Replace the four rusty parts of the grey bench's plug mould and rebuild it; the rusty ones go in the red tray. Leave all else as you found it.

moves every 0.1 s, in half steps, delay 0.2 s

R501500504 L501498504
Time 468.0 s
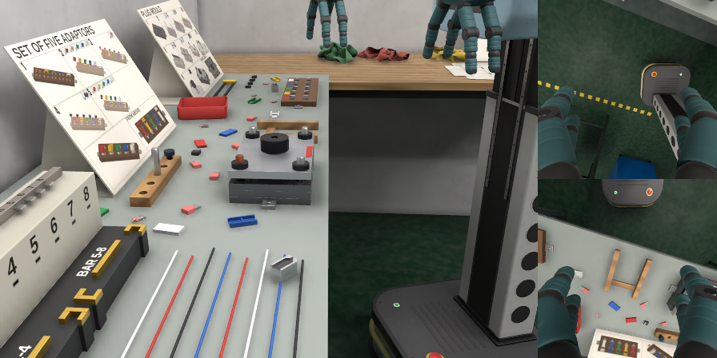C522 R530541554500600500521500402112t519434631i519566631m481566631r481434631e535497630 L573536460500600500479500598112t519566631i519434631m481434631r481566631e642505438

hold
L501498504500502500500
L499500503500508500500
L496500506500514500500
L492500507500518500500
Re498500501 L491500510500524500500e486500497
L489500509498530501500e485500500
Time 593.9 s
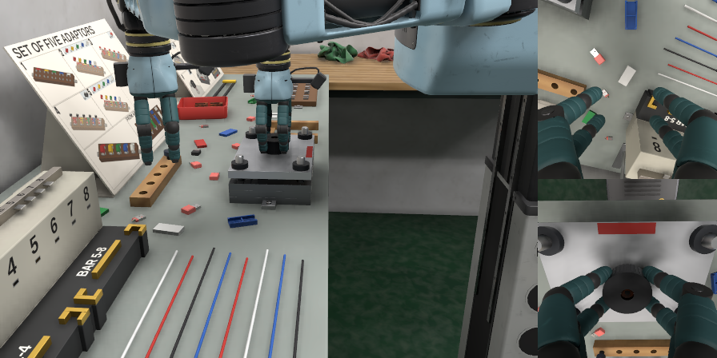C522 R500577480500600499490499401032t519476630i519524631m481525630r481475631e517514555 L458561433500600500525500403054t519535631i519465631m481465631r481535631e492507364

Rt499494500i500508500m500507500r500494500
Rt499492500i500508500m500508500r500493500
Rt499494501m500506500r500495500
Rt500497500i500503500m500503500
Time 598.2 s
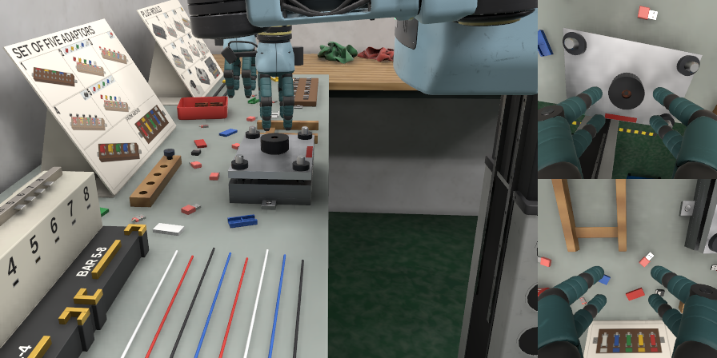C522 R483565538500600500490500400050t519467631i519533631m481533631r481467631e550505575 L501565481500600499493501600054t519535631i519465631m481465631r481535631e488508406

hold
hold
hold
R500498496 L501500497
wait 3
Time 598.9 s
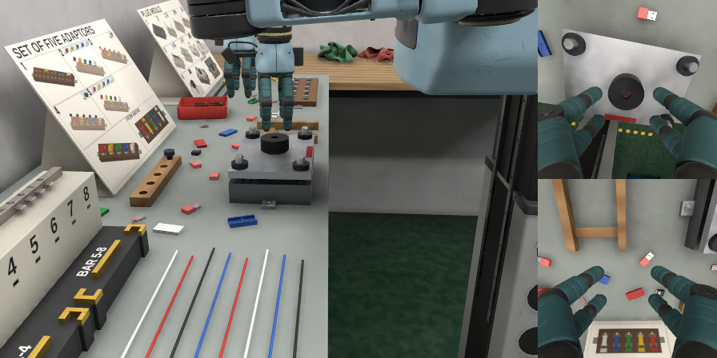C522 R483565538500600500490500400050t519467631i519533631m481533631r481467631e549505575 L501565481500600500493500600054t519535631i519465631m481465631r481535631e488508405

hold
L501506497
L500514496
L499526496
L498536494
L499542496
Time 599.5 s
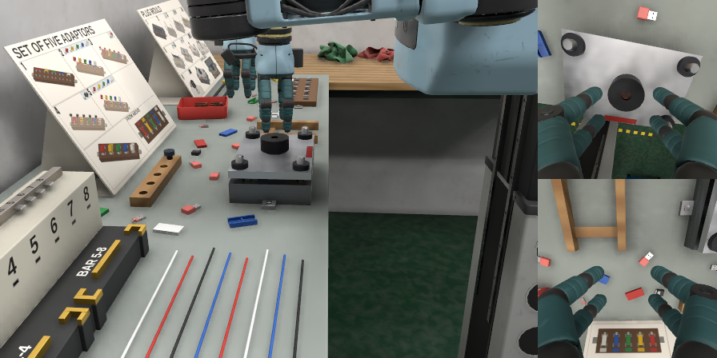C522 R483565538500600500490500400050t519467631i519533631m481533631r481467631e549505575 L501567481500600500493500600054t519535631i519465631m481465631r481535631e488509405

L500542496e502514499
L503534497e502508506
L504524499t500494500i500506500m500506499r500494500
L501514497t500488500i500512500m500512499r500488500
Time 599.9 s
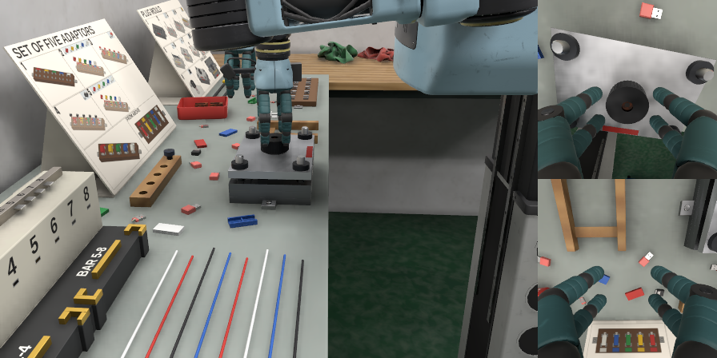C522 R483564538500600500490500400050t519467631i519533631m481533631r481467631e549505575 L500574480500600500493500600054t519535631i519465631m481465631r481535631e489512405

L501506497t500488500i500512500m500512500r500488500
Lt500493499i500511498m500511498r500489498
Lt500485495i500524491m500525491r500475491
Lt500476490i500536483m500538482r500463482
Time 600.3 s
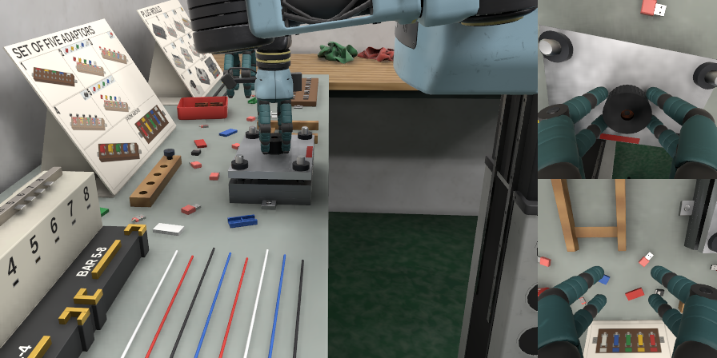C522 R483565538500600500490500400050t519467631i519533631m481533631r481467631e549505575 L500576480500600500493500600036t519526631i519474631m481473631r481527631e489512405

L501500497500492500500t500481493i500528488m500531487r500470487
L501498497500450500500i500527489
L501498497500404500500t499483494r500471488
L501498497501368502500
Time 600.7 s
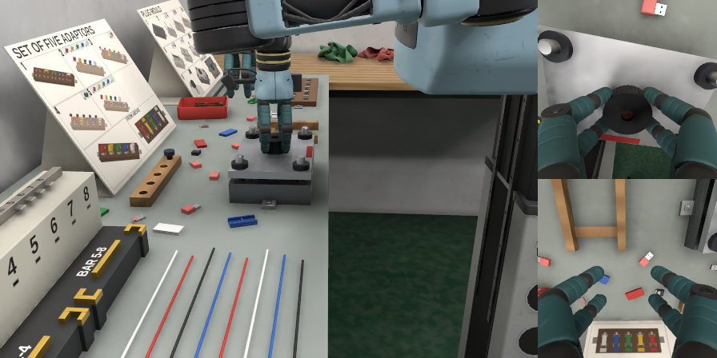C522 R483565538500600500490500400050t519467631i519533631m481533631r481467631e549505575 L500577480500600500491500600031t519524630i519476630m481475630r481525630e489513405

L501498497501354502500t499481493i500531486m500533485r500467485
L502498499501350502500t499478491i500535483m500537481r500463482
L502498499500350500500t499475489i500538479m500540478r500460478e503514503
L501498497501350502500
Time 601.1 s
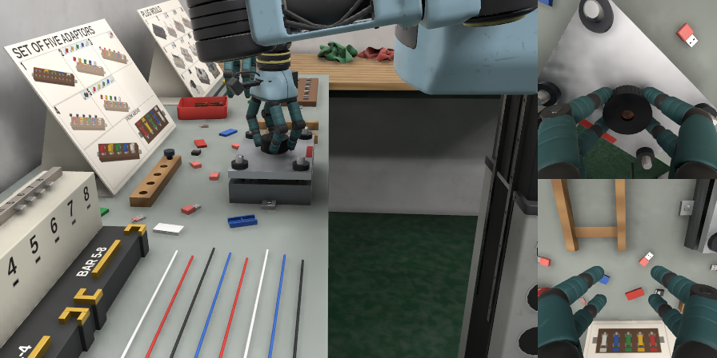C522 R483565538500600500490500400050t519467631i519533631m481533631r481467631e549505575 L500577480500600500427500568031t519524630i519477630m481475630r481525630e489516405

L501498497501350502500i500538480r500460479
L501498497501348502500t499476490r500461479
L501498497500348500500
L501498497500350500500
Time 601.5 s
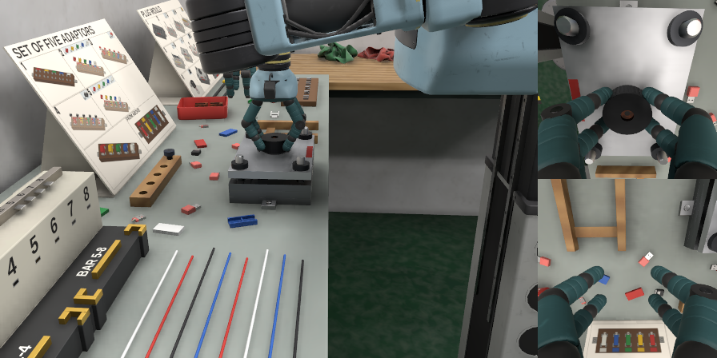C522 R483565538500600500490500400050t519467631i519533631m481533631r481467631e549505575 L501577480500600500401500487031t519523630i519477630m481476630r481524630e490518404

L501498497501350502500e505516502
L501498497499350503500
L499498498499348503500
L499498498500348500500
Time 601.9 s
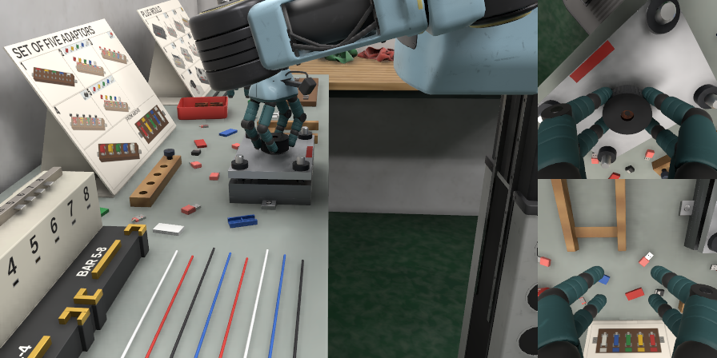C522 R483564538500600500490500400050t519467631i519533631m481533631r481467631e549505575 L501576480500600500446500416031t519523630i519476630m481476630r481524630e491522404

L501498497500348500500
L501498497500350500500
L501498497500350500500e510524504
L501498497500350500500
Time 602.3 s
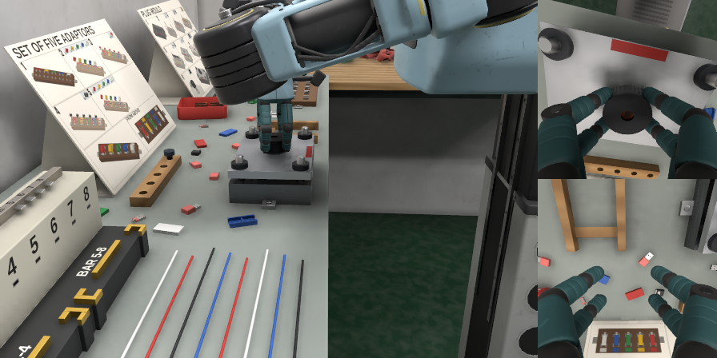C522 R483565538500600500490500400050t519467631i519533631m481533631r481467631e549505575 L500576480500600500531500405031t519523630i519477630m481476630r481524630e493527404

L501498497501350502500
L501498497498350501500
L501498497500348500500e506512504
L501498497500348500500
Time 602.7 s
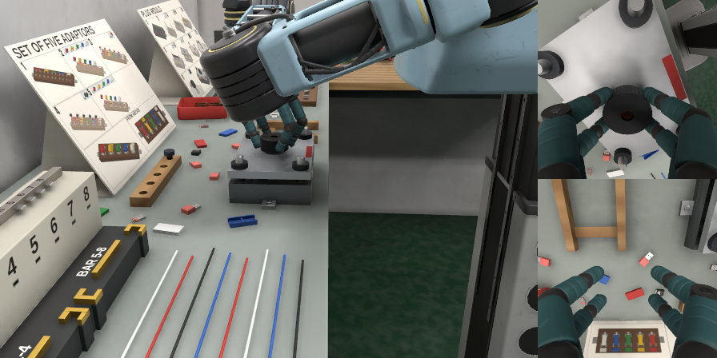C522 R483565538500600500490500400050t519467631i519533631m481533631r481467631e549505575 L500576480500600500593500463030t519523630i519477630m481476630r481524630e495532405

L503498497501350502500e498496501
L503498497500350500500e501502502
L503498497500358500500t499482494i501530487m501531486r501469487
L503498497500398500500t500494498i500511497m500511497r500489497
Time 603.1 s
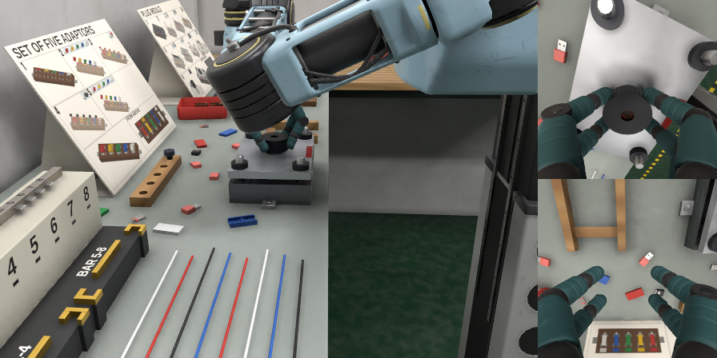C522 R483565538500600500490500400050t519467631i519533631m481533631r481467631e549505575 L500576480500600500588500547030t519523630i519477630m481476630r481524630e495533405

L503498497500444500500t500501500i500499500m500499500r500501500
Lt500503500i500497500m500497500r500503500
Lt500504500i500495500m500495500r500504500
Lt499506500i500494500m500495500r500505500
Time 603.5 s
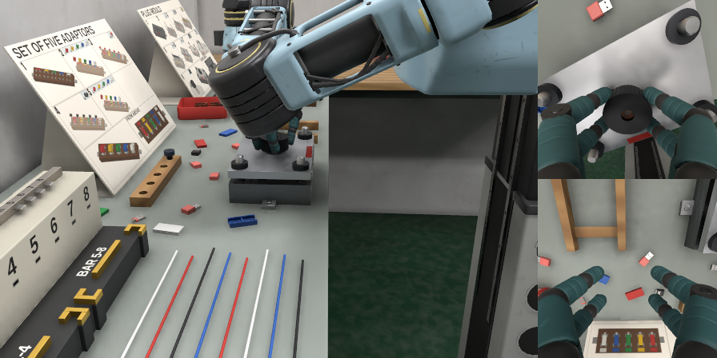C522 R483565538500600500490500400050t519467631i519533631m481533631r481467631e549505575 L500576480500600500550500587034t520525630i519475630m481474630r481527630e496535405

Lt499506501i500493500m500495500r500505500
Li500496500m500497500
L502500499501508502500t500502501i500498501r500501501
L502500499500550500500m500500501
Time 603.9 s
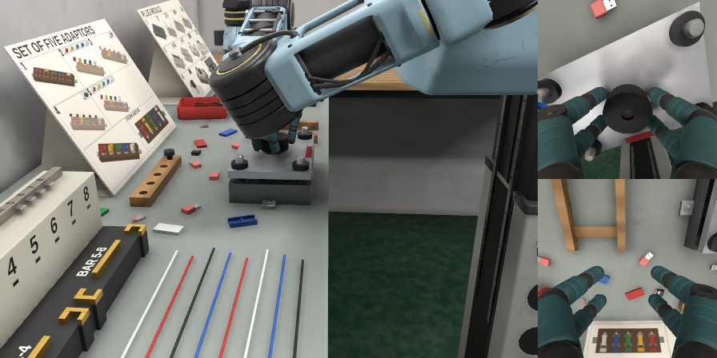C522 R483564538500600500490500400050t519467631i519533631m481533631r481467631e549505575 L500576480500600500549500587047t519531630i519469630m481469630r481531630e496535405

L501498497500598500500
L501498497500634500500e483466496
L501498497500648500500
L501500497500650500500
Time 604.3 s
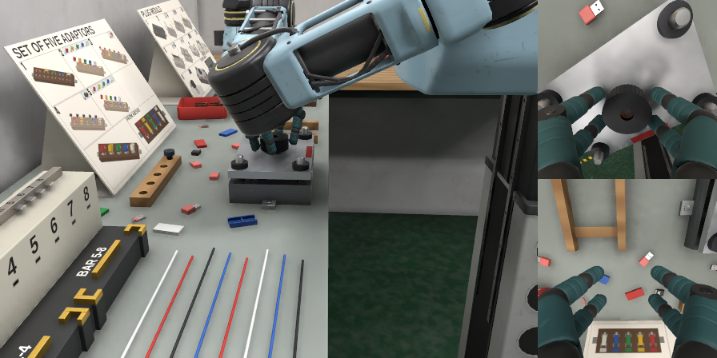C522 R483565538500600500490500400050t519467631i519533631m481533631r481467631e549505575 L500576480500600499575500566049t519533631i519468631m481468631r481532631e495532405

L501500497499652498500
L501498497499652498500
L501498497499652498500e487466501
L501498497499652498500
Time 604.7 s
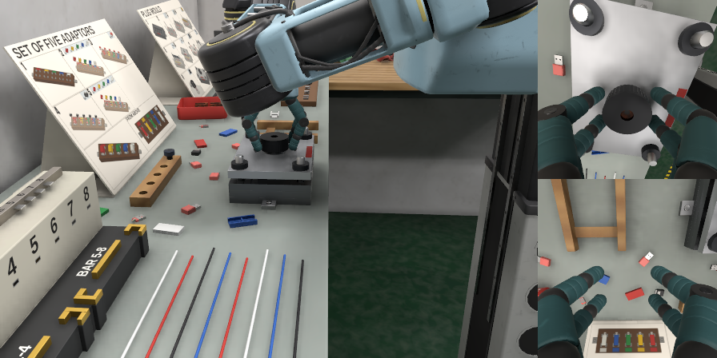C522 R483565538500600500490500400050t519467631i519533631m481533631r481467631e549505575 L500576480500600499599500485049t519533631i519468631m481468631r481532631e492527405

L501498497499652498500
L501498497499652498500
L502500499501652497500
L501500497500654500500
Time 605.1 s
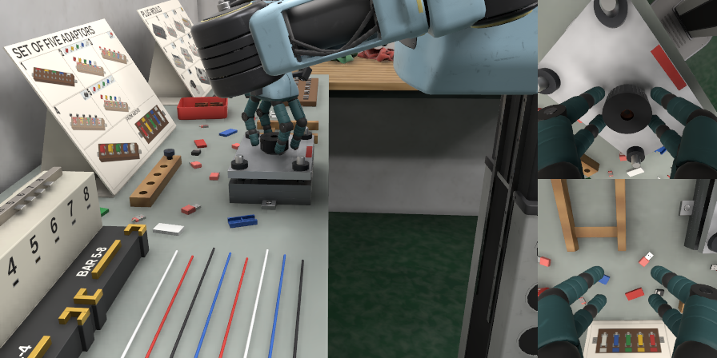C522 R483565538500600500490500400050t519467631i519533631m481533631r481467631e549505575 L500576480500600499551499414049t519533631i519468631m481468631r481532631e491522405

L502500499500654500500e494476502
L501498497500654500500
L504498499499652498500
L501498497499652498500
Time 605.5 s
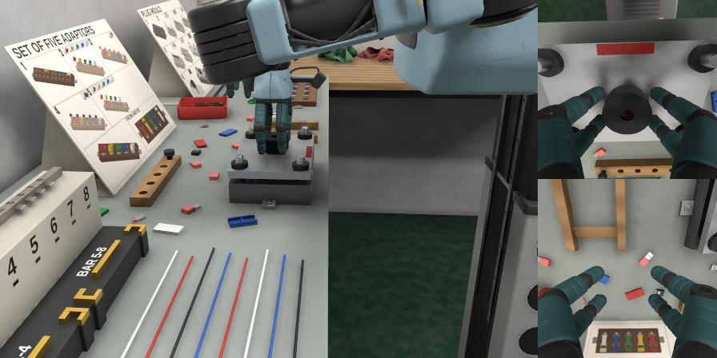C522 R483565538500600500490500400050t519467631i519533631m481533631r481467631e549505575 L500576480500600500465500406049t519533631i519468631m481468631r481532631e490518405

L501498497500652500500e496480501
L501500497500652500500
L501498497500652500500
L504500499500654500500
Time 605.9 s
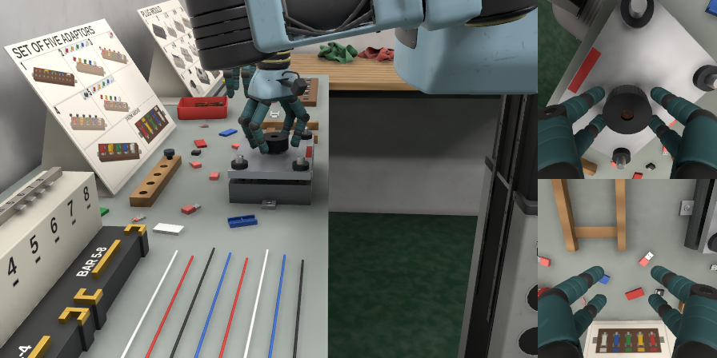C522 R483565538500600500490500400050t519467631i519533631m481533631r481467631e549505575 L500576480500600500405500468049t519533631i519468631m481468631r481532631e489515405

L502498499500654500500
L501498497500654500500e499482507
L501498497500652500500
L503498497500652500500
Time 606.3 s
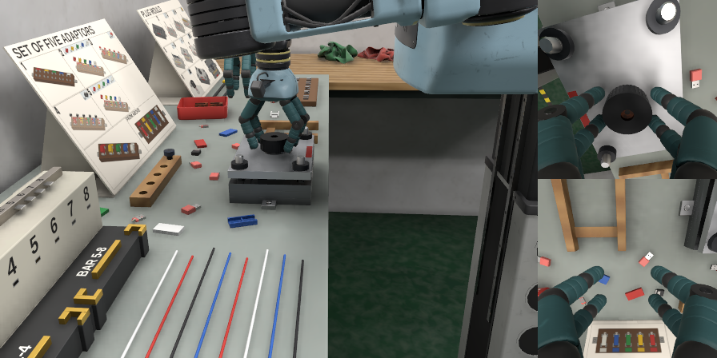C522 R483565538500600500490500400050t519467631i519533631m481533631r481467631e549505575 L500576480500600500416500554049t519533631i519468631m481468631r481532631e489512405

L503500497500644500500
L501500497500604500500
L501500497500556500500
hold
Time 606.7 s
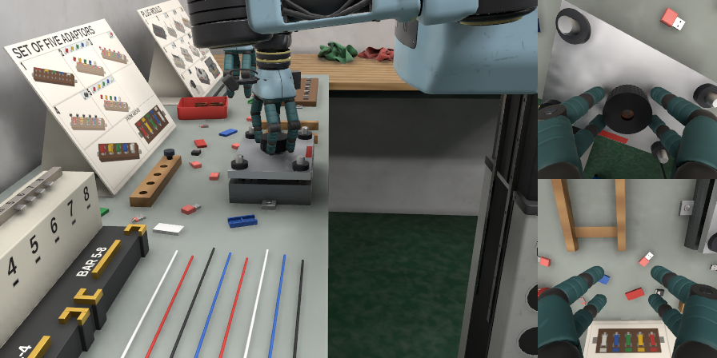C522 R483565538500600500490500400050t519467631i519533631m481533631r481467631e549505575 L500576480500600500485500599049t519533631i519468631m481468631r481532631e489511405

hold
L502498499
hold
Lt500498500i500504499m500504499r500496499
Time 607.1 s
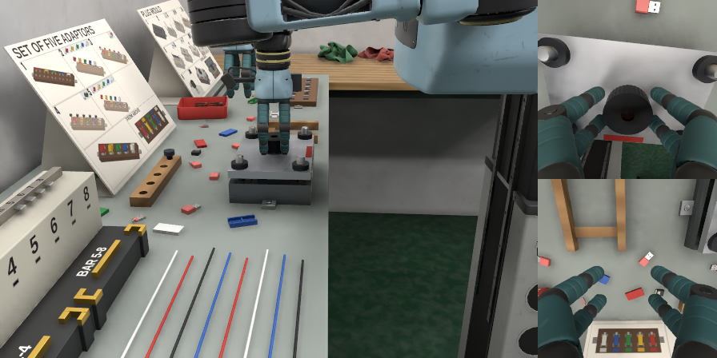C522 R483565538500600500490500400050t519467631i519533631m481533631r481467631e549505575 L500576480500600500501500600049t519533631i519468631m481468631r481532631e489510405

L504498499t500492498i500513497m500513497r500487497
L504496499t500495500i500505500m500505500r500495500
Lt500496500i500504500m500504500r500496500
Lt500500501i500498501m500498501r500502501
Lt500490498i500516496m500516496r500484496
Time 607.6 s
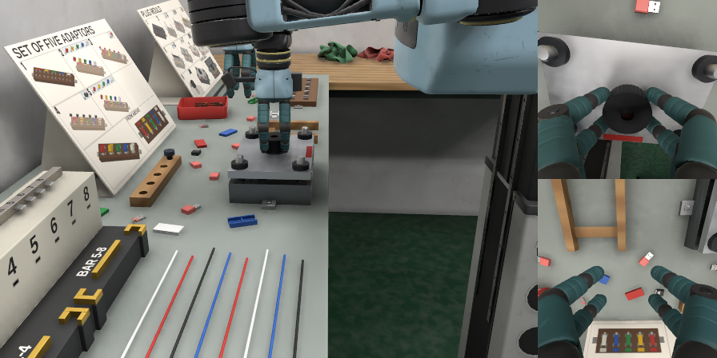C522 R483565538500600500490500400050t519467631i519533631m481533631r481467631e549505575 L500576480500600500500500600039t519527631i519473631m481473631r481527631e489510406

Lt500479493i500533487m500532487r500468487
Lt500472488i500543477m500543477r500458477
L502498499500476500500
L502498499500432500500t499476490i500540479m500539479r500461479e500500500
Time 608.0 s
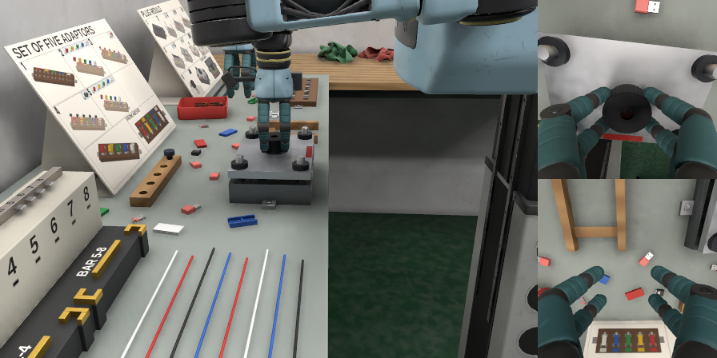C522 R483565538500600500490500400050t519467631i519533631m481533631r481467631e549505575 L501576480500600500500500600033t519524630i519475631m481476631r481524630e489510406

L502498499501390502500i500539480m500538480r500462480
L501498497501368502500t499478491m500537480r500463480
L501498497501360502500i500538480m500537481r500463481
L501498497501358502500
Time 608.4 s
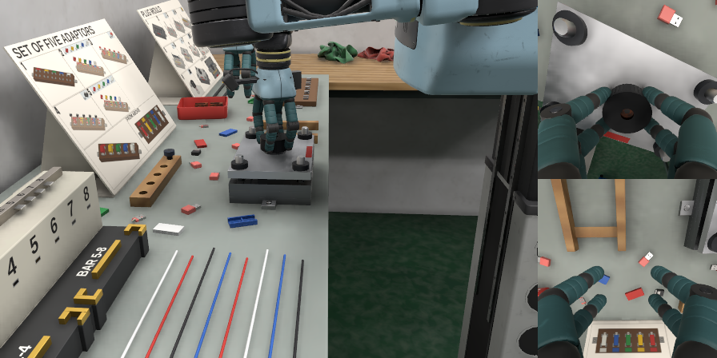C522 R483565538500600500490500400050t519467631i519533631m481533631r481467631e549505575 L501576480500600499452500588032t520523630i519475631m481477630r481524630e489511406

L501498497501358502500e501510497
L501498497501358502500
L501498497501358502500
L501498497501358502500
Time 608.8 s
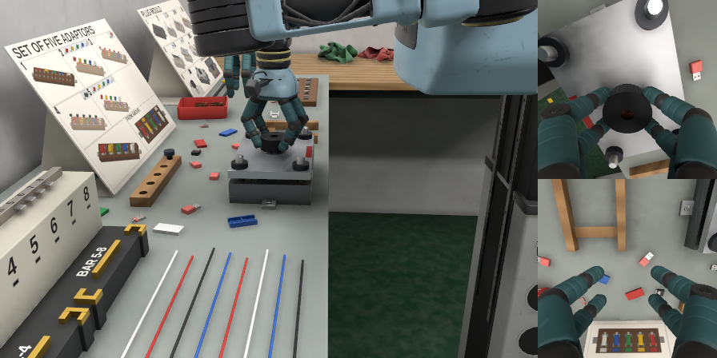C522 R483565538500600500490500400050t519467631i519533631m481533631r481467631e549505575 L500576481500600500403500525032t520523630i519475631m481477630r481524630e489513405

L503498497501358502500e502512499
L503498497501358502500
L503498497500358500500
L503498497500358500500
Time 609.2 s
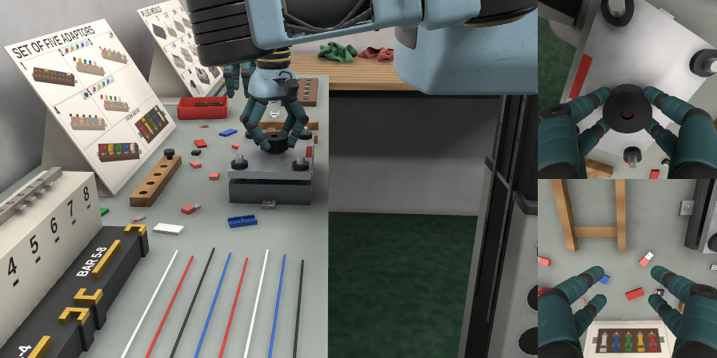C522 R483565538500600500490500400050t519467631i519533631m481533631r481467631e549505575 L500576481500600500416500445032t520523630i519475630m481477630r481524630e489516405

L504498499501358502500
L504498499501358502500e504512505
L504498499501358502500
L504498499500358500500
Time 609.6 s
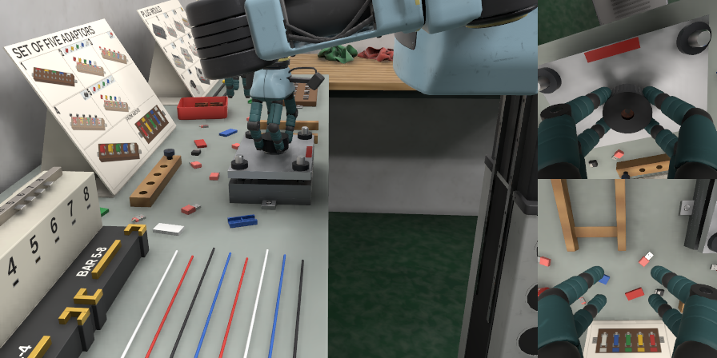C522 R483565537500600500490500400050t519467631i519533631m481533631r481467631e549505575 L500576480500600500483500401032t520524630i519475630m481477630r481524630e490519405

L504498499500358500500
L504498499500358500500
L504498499500358500500
L504498500500358500500e508522503
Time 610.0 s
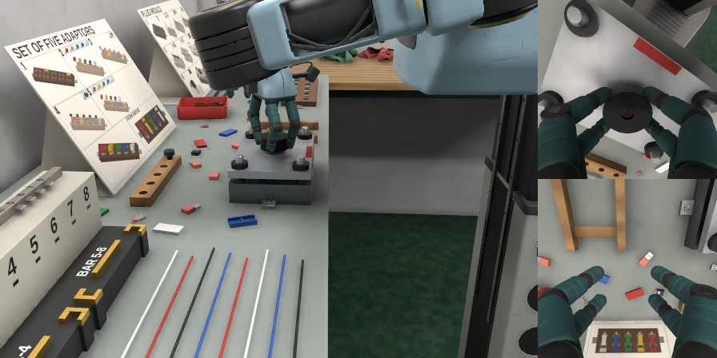C522 R483565537500600500490500400050t519467631i519533631m481533631r481467631e549505575 L500576480500600500561500421032t520523630i519475630m481477630r481524630e491522404

L504498500500358500500
L504498500500358500500
L504498500501358502500i501538481m501536481r501463481
L502498499501358502500
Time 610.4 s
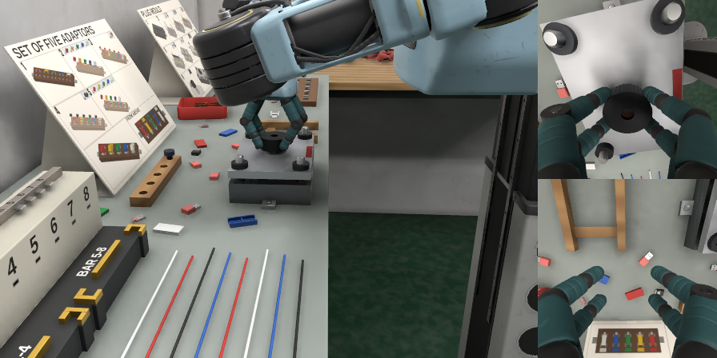C522 R483565537500600500490500400050t519467631i519533631m481533631r481467631e549505575 L500576480500600500600500492032t520523630i519475630m481477630r481524630e492526405

L502498499501358502500e512526504
L502498499500356500500t498478492i501538481m501536481r501463481
L502498499500382500500t499489497i501521493m501520493r501480493
L502498499500426500500t501500500i500501500m500501500r500501500
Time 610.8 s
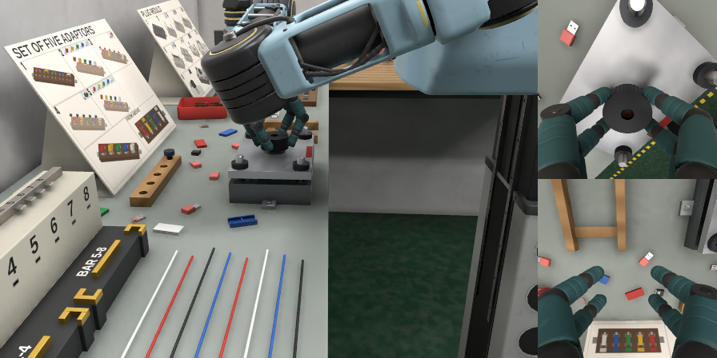C522 R483564538500600500490500400050t519467631i519533631m481533631r481467631e549505575 L501576480500600499574501568032t520523630i519475630m481477630r481524630e495531405

Lt500502500i500498500m500498500r500502500
Lt500504500i500496500m500496500r500503500
Lt499505500i500495500m500493500r500505500
Lt499507501i500494500m500493500r500506500
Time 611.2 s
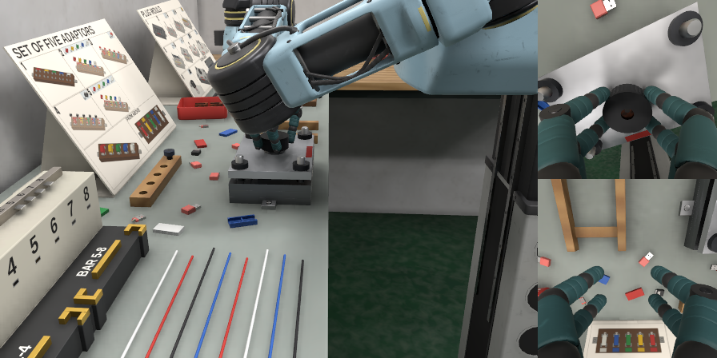C522 R483565538500600500490500400050t519467631i519533631m481533631r481467631e549505575 L501575480500600499548501588038t520526630i519472631m481474631r481527631e496533406

Lt499504501i500496500
Li500498500m500498500r500503500
L501498497500526500500
L501498497500572500500
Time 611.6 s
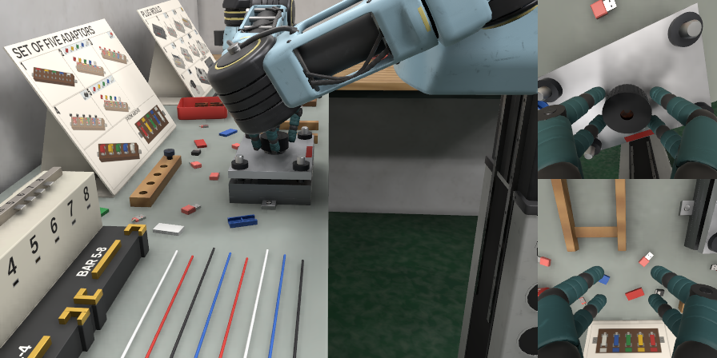C522 R483565538500600500490500400050t519467631i519533631m481533631r481467631e549505575 L501576480500600499548501588048t519532631i519468631m481468631r481532631e496533406

L501500497502618499500e486472497
L502500499502642499500
L501500497500650500500
L501498497500652500500
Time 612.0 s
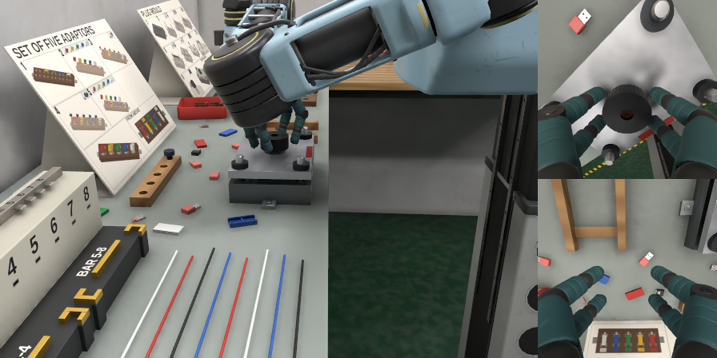C522 R483565538500600500490500400050t519467631i519533631m481533631r481467631e549505575 L501576481500600500587500550048t519532631i519468631m481468631r481532631e494530405

L501498497499652498500e487464499
L501498497499652498500
L501498497499652498500
L501498497500652500500
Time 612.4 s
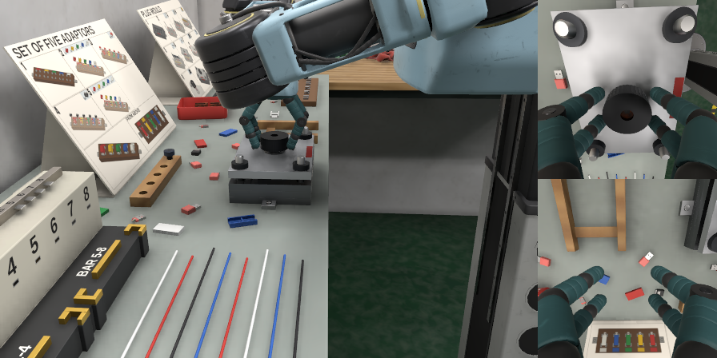C522 R483564538500600500490500400050t519467631i519533631m481533631r481467631e549505575 L500576480500600499594500465048t519532631i519468631m481468631r481532631e492524405

L501500497500654500500
L502500499499654498500
L501498497499654498500e493472503
L504498499499652498500
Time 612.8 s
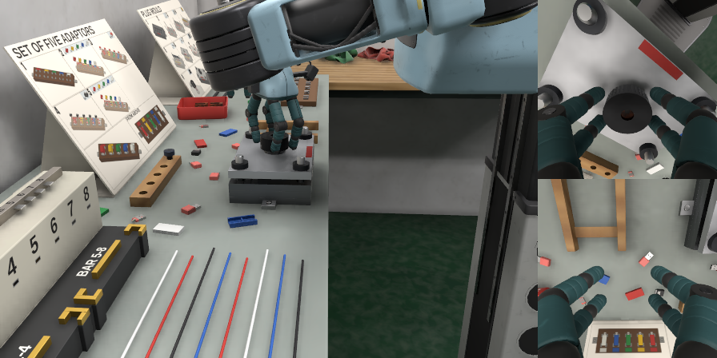C522 R483565538500600500490500400050t519467631i519533631m481533631r481467631e549504575 L500576480500600500531500405048t519532631i519468631m481468631r481532631e491521405

L501498497500652500500
L501500497500652500500
L501498497500652500500
L503498497499652498500
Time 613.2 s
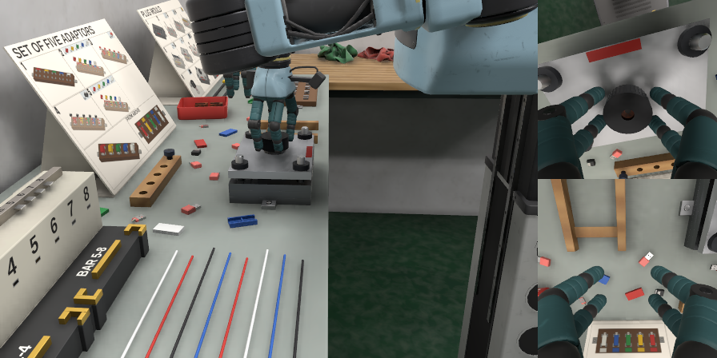C522 R483565538500600500490500400050t519467631i519533631m481533631r481467631e549505575 L500576480500600500446500416048t519532631i519468631m481468631r481532631e489517405

L502498499499652498500e497480503
L502500499500654500500
L502500499500654500500
L501500497500654500500
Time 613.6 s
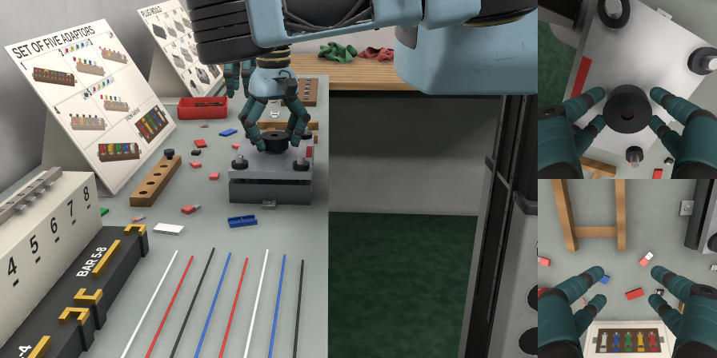C522 R483565538500600500490500400050t519467631i519533631m481533631r481467631e549505575 L500576481500600500401500488048t519532631i519468631m481468631r481532631e489514405

L503498497500652500500
L503498497500652500500e498484501
L501498497500652500500
L501498497500652500500
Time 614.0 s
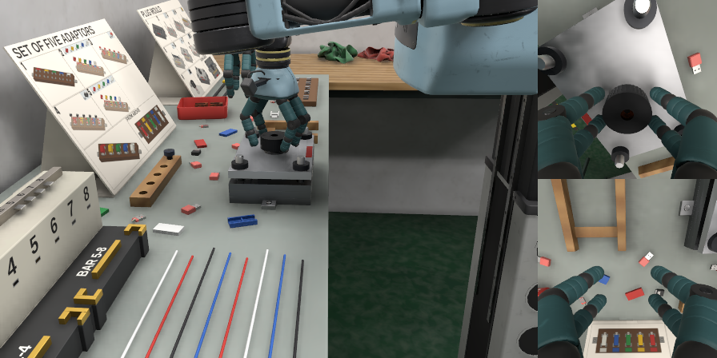C522 R483565538500600500490500400050t519467631i519533631m481533631r481467631e549505575 L501576480500600500428500570048t519532631i519468631m481468631r481532631e489512405

L501500497500626500500
L501498497500580500500
hold
hold
